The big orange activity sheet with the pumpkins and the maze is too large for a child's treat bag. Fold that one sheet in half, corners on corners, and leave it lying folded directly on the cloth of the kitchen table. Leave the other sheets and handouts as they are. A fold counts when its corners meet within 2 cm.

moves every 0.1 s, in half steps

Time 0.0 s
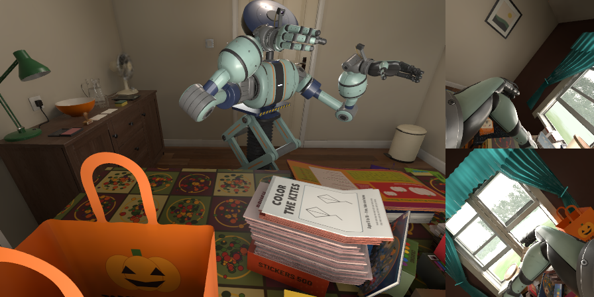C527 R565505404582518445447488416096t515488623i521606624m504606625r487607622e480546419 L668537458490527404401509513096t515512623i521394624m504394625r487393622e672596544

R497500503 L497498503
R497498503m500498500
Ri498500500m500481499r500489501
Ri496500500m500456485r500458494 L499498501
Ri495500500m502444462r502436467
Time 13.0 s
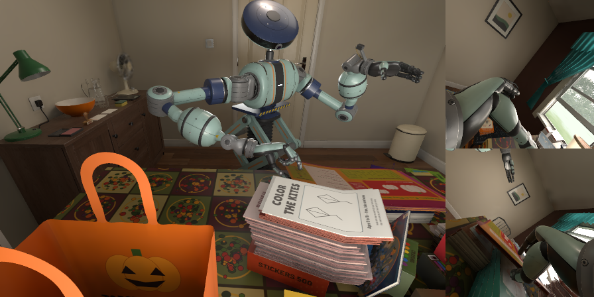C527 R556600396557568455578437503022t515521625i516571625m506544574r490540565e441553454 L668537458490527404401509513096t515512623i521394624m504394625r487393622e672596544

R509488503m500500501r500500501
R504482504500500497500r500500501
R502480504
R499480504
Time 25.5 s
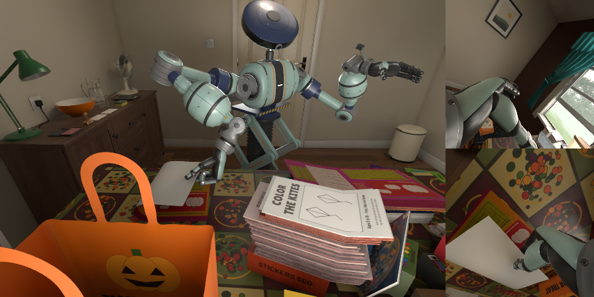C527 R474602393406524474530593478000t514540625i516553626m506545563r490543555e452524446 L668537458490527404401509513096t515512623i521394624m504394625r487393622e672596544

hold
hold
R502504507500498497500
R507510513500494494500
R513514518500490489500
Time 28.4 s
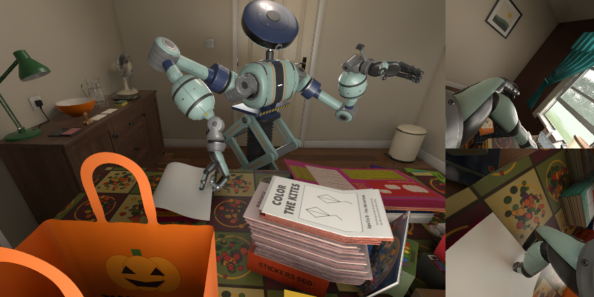C527 R485618399439568459578560484001t515535624i516559625m506544574r490540566e448513461 L668537458490527404401509513096t515512623i521394624m504394625r487393622e672596544

R501496501499500472500t500495500i499505500
R501496501498500473500t500498500i500502500
R503498500498500476500t500495500i499505500
R506498500498500479500t500498500i499502500
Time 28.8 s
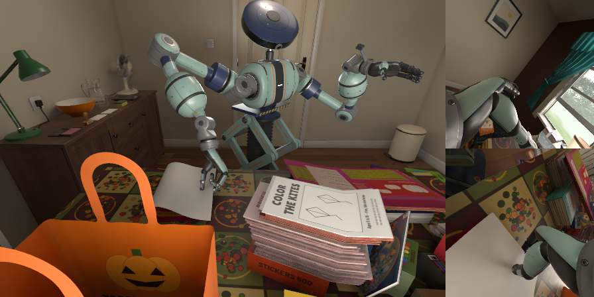C527 R486618399454579459589544484007t515531624i515562625m506544574r490540566e447511467 L668537458490527404401509513096t515512623i521394624m504394625r487393622e672596544

R507500501498500479500t500495500i499505500
R507500501500500480500t500498500i500502500
R507498501501500482500t500495500i500505500e512496479
R507492501501498484500t500498500i500502500e511496480
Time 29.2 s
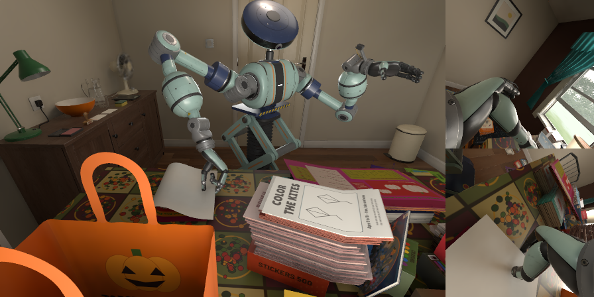C527 R489618399466585459594530483013t515527624i515566625m506544574r490540566e448508467 L668537458490527404401509513096t515512623i521394624m504394625r487393622e672596544

R504482501t501495500i500505500e503502491
R501474501500498500500t501498500i500502500e493510502
R500468503502498504500t500495500i500505500
R499464501502498507500t500498500i500502500
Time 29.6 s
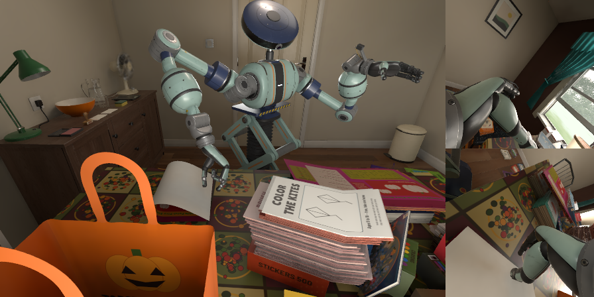C527 R490613399468585459595528485019t515523624i515571625m506544574r490540566e447507471 L668537458490527404401509513096t515512623i521394624m504394625r487393622e672596544

R493466502502496507500t500495500i500505500
R483472503502496510500t500493500i500507500
R469478503503496511500t500490500i500510500
R458482504503496511500t500489500i500511500
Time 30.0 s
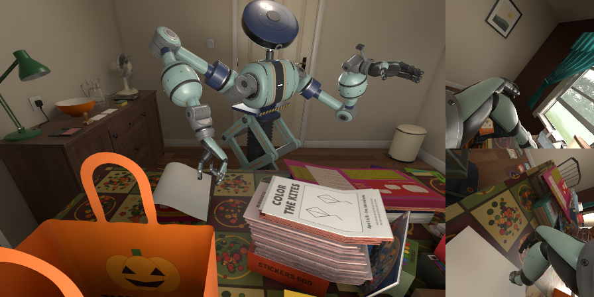C527 R487607399463584459593535488031t515516624i515579625m506544574r490540566e447506475 L668537458490527404401509513096t515512623i521394624m504394625r487393622e672596544

R453484502502496513500t500488500i500511500
R452486504502496513500t500488500i500511500
R452486504502496513500t500488500i500511500
R452484504503496514500t500489500i500511500
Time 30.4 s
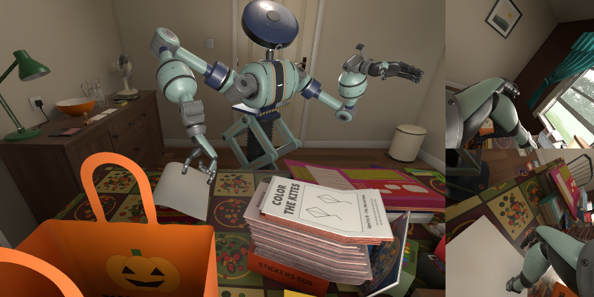C527 R477604400457580459590544491052t515501624i515593625m506544574r490540566e445506480 L668537458490527404401509513096t515512623i521394624m504394625r487393622e672596544

R453486505503496514500t500490500
R456488505503496511500i500505500
R463494504503496511500
R470500502502496510500
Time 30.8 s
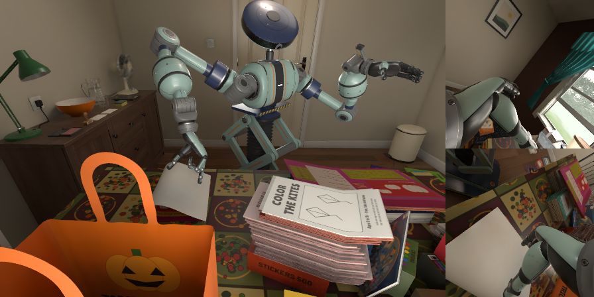C527 R468602400451577459585552495067t515491624i515602625m506544574r490540566e445505483 L668537458490527404401509513096t515512623i521394624m504394625r487393622e672596544

R479506502502496510500
R484508502502498507500
R490508502500498506500
R493506502
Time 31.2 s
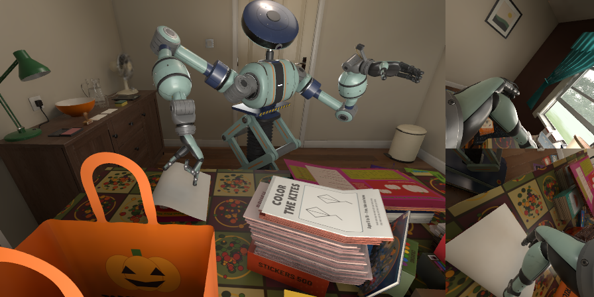C527 R465604400448575459583556497067t515491624i515602625m506544574r490540566e446504481 L668537458490527404401509513096t515512623i521394624m504394625r487393622e672596544

R494502503501500501500
hold
hold
hold
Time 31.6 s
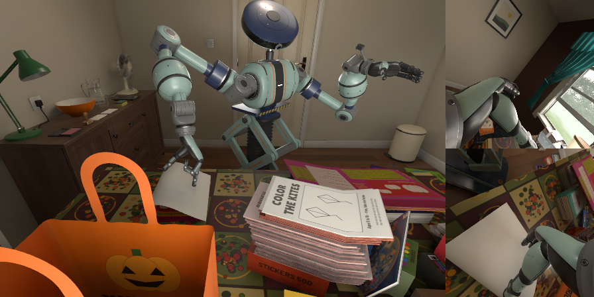C527 R464604400447574460582557498067t515491624i515602625m506544574r490540566e446504481 L668537458490527404401509513096t515512623i521394624m504394625r487393622e672596544

R499510501
R499520501
R499526501e510502455
R499528501e510504455
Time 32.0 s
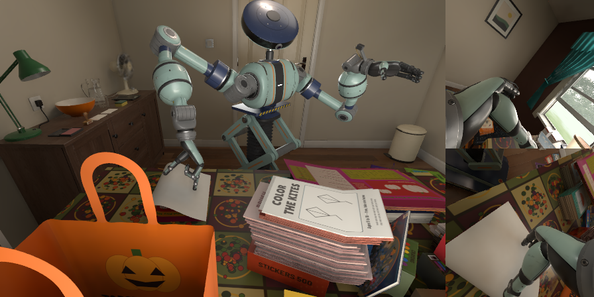C527 R464609400447575460582557498067t515491624i515602625m506544574r490540566e447504477 L668537458490527404401509513096t515512623i521394624m504394625r487393622e672596544

R499524501
R497518503
R496514502499500499500
R494514500498500493500
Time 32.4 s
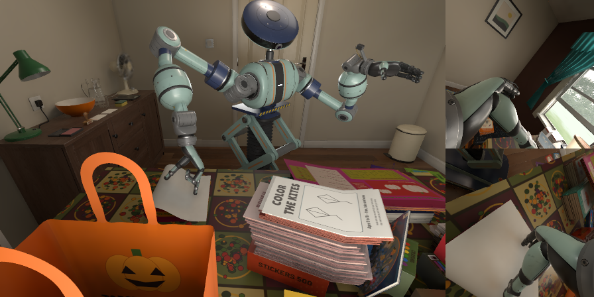C527 R465613400448575459583556498066t515491624i515601625m506544574r490540566e447505474 L668537458490527404401509513096t515512623i521394624m504394625r487393622e672596544

R489512503500500483500
R483514500499500475500i501502499
R480516500499500469500i501503499
R482516499498500468500i502504499
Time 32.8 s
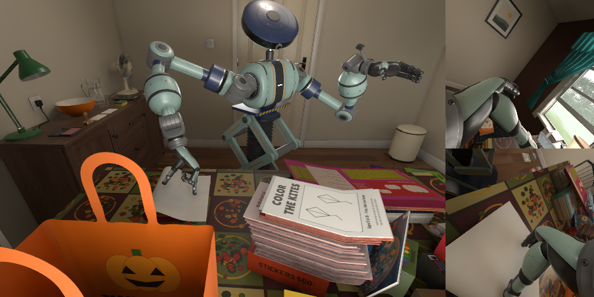C527 R463616401465584459593537497065t515491624i514599626m506544574r490540566e438517483 L668537458490527404401509513096t515512623i521394624m504394625r487393622e672596544

R483516500498500468500i502505499
R484516499499500469500
R487516499499500469500i502505498
R489516500499500469500i502504499
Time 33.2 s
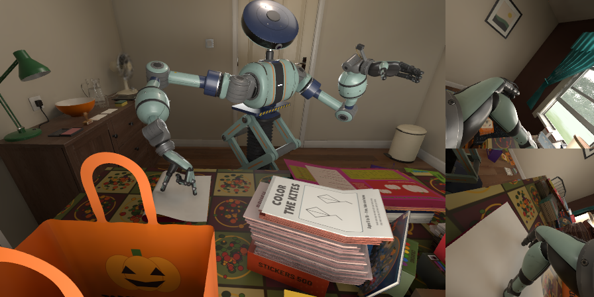C527 R462619401486590458599513497067t515491624i515602625m506544574r490540566e431535492 L668537458489527404401509513096t515512623i521394624m504394625r487393622e672596544

R490516502499500472500
R493512502498500476500
R496508502498500484500
Rt501505502i500498501
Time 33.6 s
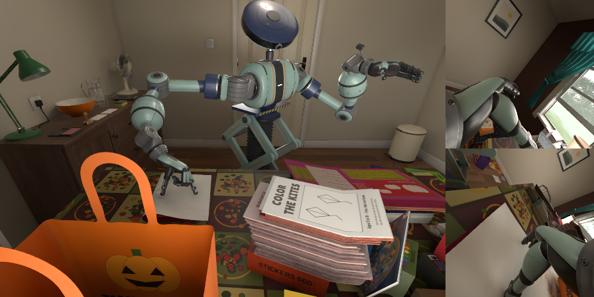C527 R461621401499590457600499496069t513490624i516605624m506544574r490540566e429546495 L668537458490527404401509513096t515512623i521394624m504394625r487393622e672596544

Rt502511502i499492502m500500497r500500498
Rt502511503i499491503r500500497
Rt502500500i499500500m500500501r500500501
Rt503498500r500500502
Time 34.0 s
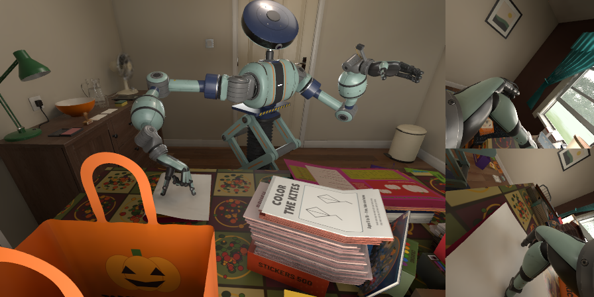C527 R461621401499590457600499496064t512493624i515599626m506543572r490540564e429546495 L668537458490527404401509513096t515512623i521394624m504394625r487393622e672596544

Rt504498500i500503499
Rt505498500i500503499
hold
Rt506499500
Ri501503499
Rt507499500i501501499
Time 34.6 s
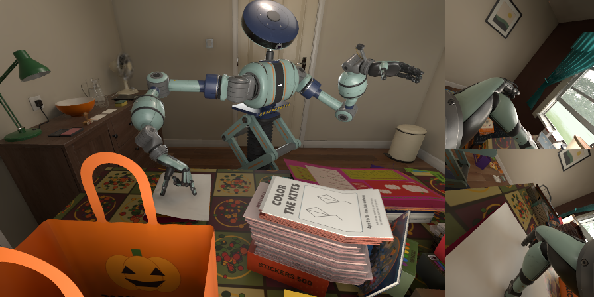C527 R461621401499590457600499496067t513491624i515602625m506544574r490540566e429546495 L668537458490527404401509513096t515512623i521394624m504394625r487393622e672596544

R497496500i500501500
R496486502
R497472503t505500500i500503499e503478486
R500456503t500501501i500501500
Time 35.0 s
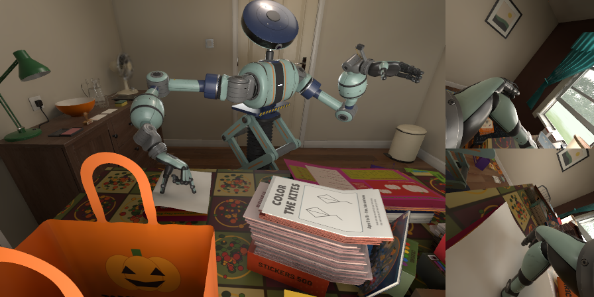C527 R461619400499590457600499496068t519490624i515602625m506544574r490540566e429544495 L668537458490527404401509513096t515512623i521394624m504394625r487393622e672596544

R500448503500498500500t497500500i500501500
R499448501t496502500i500499500
R499456501t497499500i500501500
R499470501
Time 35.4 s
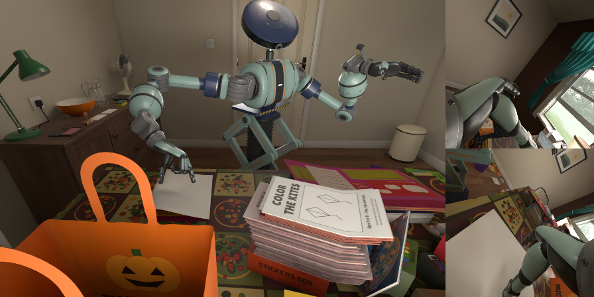C527 R461608400500590457600499497067t516491624i515602625m506544574r490540566e430540497 L668537458490527404401509513096t515512623i521394624m504394625r487393622e672596544

R497482503
hold
hold
hold
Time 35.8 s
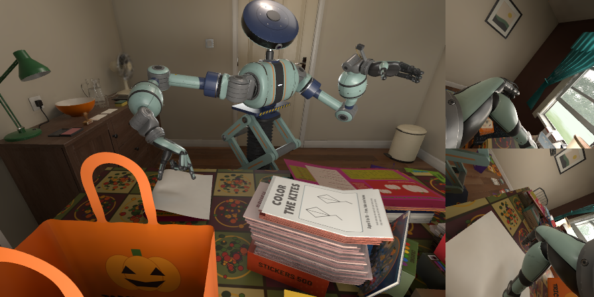C527 R461606401500590457600499497070t515489623i515604624m506544574r490540566e430539498 L668537458490527404401509513096t515512623i521394624m504394625r487393622e672596544

hold
hold
hold
hold
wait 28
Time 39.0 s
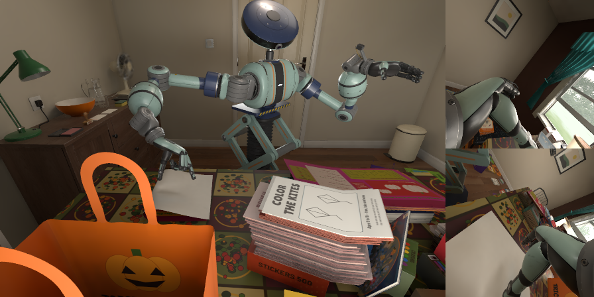C527 R461606401500590457600499497070t515489623i515604624m506544574r490540566e430539498 L668537458490527404401509513096t515512623i521394624m504394625r487393622e672596544

hold
hold
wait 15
R499500499500500503500t500503501i500497501
R501504484502500510500t500501500i500499500
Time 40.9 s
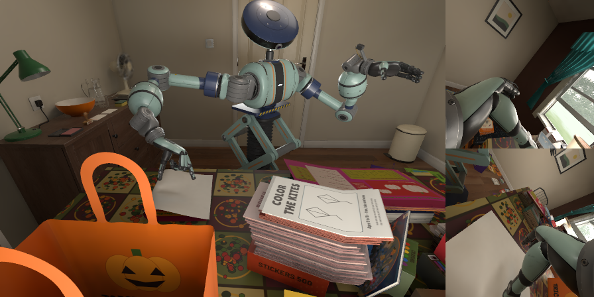C527 R461606401500590457600499497069t515489623i515604624m506544574r490540566e430539498 L668537458490527404401509513096t515512623i521394624m504394625r487393622e672596544

R502508469502500518500t500501500i500499500
R502510455501502525500i500501500
R502514449501502531500t500501500i500500501
R503514448501500534500
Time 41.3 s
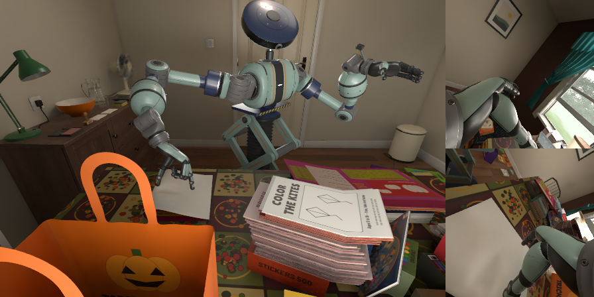C527 R461608391483589459598518497067t515491624i515603625m506544574r490540566e432532486 L668537458490527404401509513096t515512623i521394624m504394625r487393622e672596544

R503516450501500531500
R502520463500500523500
R500524477499500513500t500499500e520494439
R500522489
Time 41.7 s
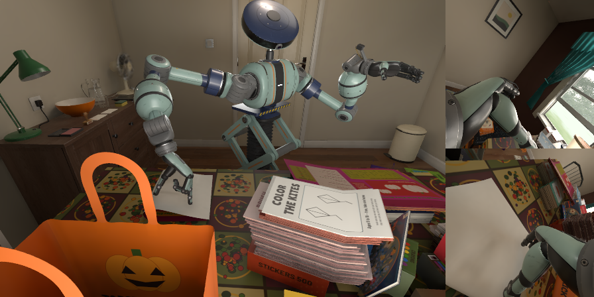C527 R461612383468585459594534497065t516492624i515600625m506544574r490540566e436527474 L668537458490527404401509513096t515512623i521394624m504394625r487393622e672596544

R498520496
R496516499500500497500
R494514500498500493500
R490516502500500483500
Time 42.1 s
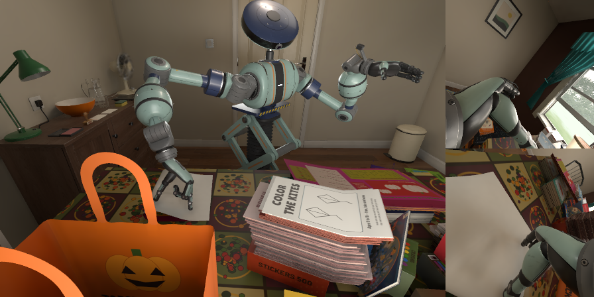C527 R461617382469586459595533497066t515491624i515600625m506544574r490540566e436530472 L668537458490527404401509513096t515512623i521394624m504394625r487393622e672596544

R489516503499500472500
R487518502498500468500i501502499
R487518502498500468500i501503499
R490514499499500472500i501504499
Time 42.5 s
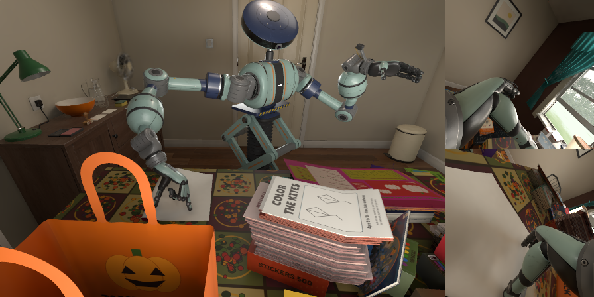C527 R460620382490590458599510496066t515491624i514600625m506544574r490540566e433541476 L668537458490527404401509513096t515512623i521394624m504394625r487393622e672596544

R493512499500500477500
R496508502500500489500i501504499
R497504503i501503499
R497504503501498499500t501501501i500499500
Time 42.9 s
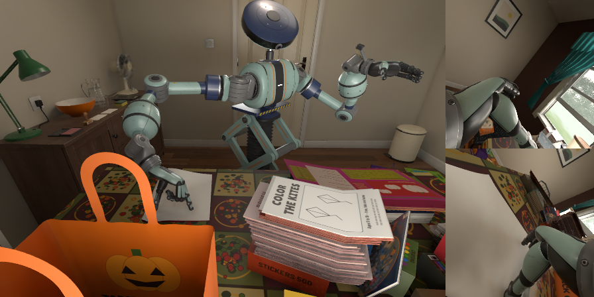C527 R460621382499591458600500496068t513490623i515604624m506544574r490540566e432546476 L668537458490527404401509513096t515512623i521394624m504394625r487393622e672596544

Rt502502501
Rt503502501
hold
Ri500503499
Rt504503501i500504499
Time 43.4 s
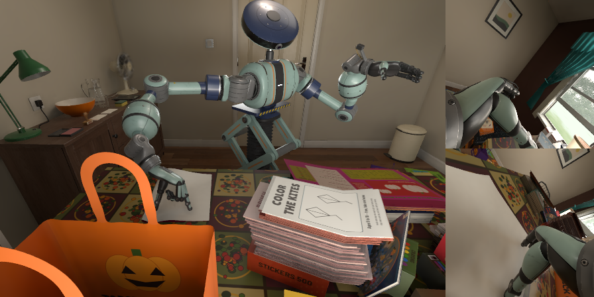C527 R460621382499591458600499497066t513490624i515600626m506544574r490540566e432546476 L668537458490527404401509513096t515512623i521394624m504394625r487393622e672596544

R496498502e503512486
R496490502i500504499e503510489
R499474501t504502501i500501500e501506496
R500462503i500499500
